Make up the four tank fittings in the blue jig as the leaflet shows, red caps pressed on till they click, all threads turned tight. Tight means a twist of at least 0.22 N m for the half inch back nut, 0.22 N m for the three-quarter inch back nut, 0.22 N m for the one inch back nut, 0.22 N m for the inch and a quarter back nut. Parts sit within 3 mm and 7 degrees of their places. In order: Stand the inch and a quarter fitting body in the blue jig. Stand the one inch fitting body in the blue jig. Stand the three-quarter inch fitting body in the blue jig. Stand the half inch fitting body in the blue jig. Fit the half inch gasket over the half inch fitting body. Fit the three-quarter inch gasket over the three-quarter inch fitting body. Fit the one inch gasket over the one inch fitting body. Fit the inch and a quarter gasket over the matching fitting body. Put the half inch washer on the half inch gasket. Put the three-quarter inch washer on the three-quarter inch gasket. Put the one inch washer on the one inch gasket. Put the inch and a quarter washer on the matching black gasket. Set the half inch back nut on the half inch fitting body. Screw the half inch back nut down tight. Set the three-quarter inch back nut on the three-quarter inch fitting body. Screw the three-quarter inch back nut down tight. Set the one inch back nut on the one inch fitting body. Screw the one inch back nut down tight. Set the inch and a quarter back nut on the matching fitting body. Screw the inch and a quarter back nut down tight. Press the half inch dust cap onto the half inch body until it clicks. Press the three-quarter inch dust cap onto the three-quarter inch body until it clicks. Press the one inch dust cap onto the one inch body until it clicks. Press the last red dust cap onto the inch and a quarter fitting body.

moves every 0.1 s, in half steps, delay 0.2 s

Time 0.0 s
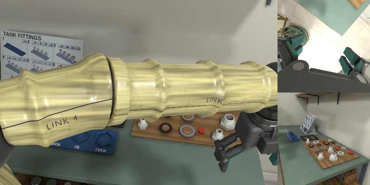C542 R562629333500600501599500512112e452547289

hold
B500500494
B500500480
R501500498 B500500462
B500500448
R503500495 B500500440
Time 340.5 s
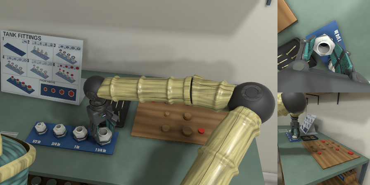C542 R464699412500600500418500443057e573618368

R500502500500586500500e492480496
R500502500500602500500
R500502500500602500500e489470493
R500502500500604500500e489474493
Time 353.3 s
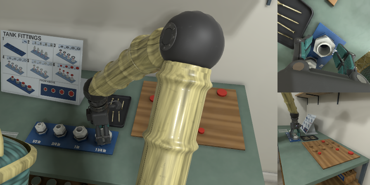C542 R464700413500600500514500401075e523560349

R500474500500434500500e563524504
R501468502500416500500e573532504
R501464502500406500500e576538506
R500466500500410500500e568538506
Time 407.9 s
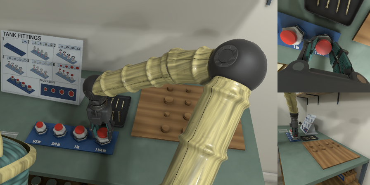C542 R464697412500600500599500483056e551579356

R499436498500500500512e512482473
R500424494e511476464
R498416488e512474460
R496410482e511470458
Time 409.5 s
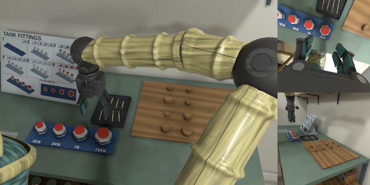C542 R463657405500600500599500483070e556567337

hold
hold
hold
hold
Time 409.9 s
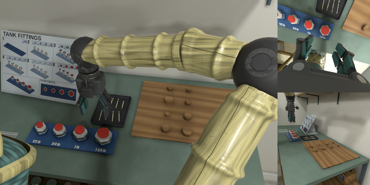C542 R463657405500600500599500483070e556567337

done
